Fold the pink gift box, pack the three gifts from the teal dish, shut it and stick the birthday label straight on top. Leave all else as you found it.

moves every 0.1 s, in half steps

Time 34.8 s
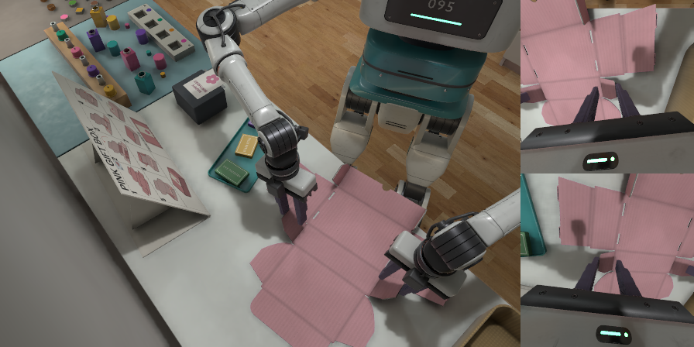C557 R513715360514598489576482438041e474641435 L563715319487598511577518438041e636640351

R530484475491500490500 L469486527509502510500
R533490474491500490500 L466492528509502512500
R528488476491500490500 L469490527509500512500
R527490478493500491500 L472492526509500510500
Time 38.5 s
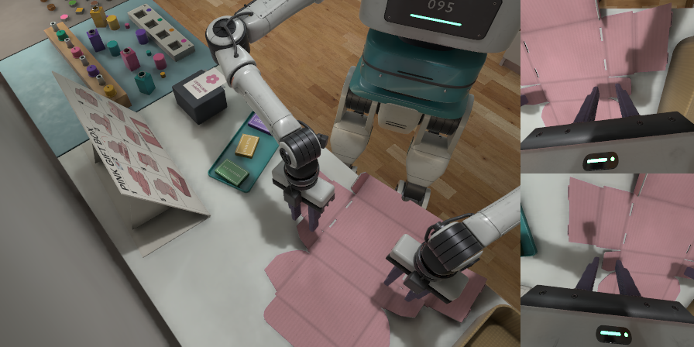C557 R519716356508599493576490435040e479641427 L567717315493599507576510435040e635639351

R503500503499502497500 L539504463503502503500
R504502501497502497500 L532508469503504503500
R504512499 L519516483
R505520498499502497500 L504524495502500501500
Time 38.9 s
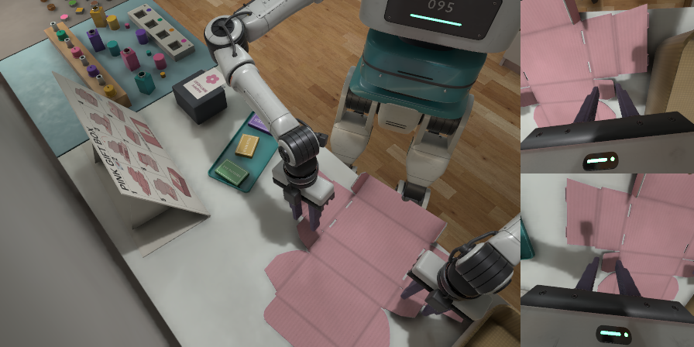C557 R520717356509599491574487434040e478642428 L574719309491599509574513434040e638641350

R506522496 L497526503
R506518494498500499500 L494520506
R507508492496500499500 L493510508499500502500
R510498491497500497500 L490498509501500503500
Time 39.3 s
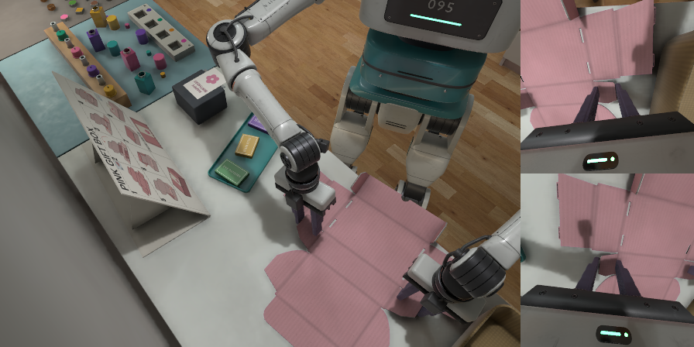C557 R522721355511599490574486434040e479644427 L573723310490599510574514434040e636643351

R510488489496500494500 L488488510503500503500
R514482486494500494500 L485480512505500504500
R514480486494500494500 L484476514506500506500
R516480485494500494500 L484474514506500506500
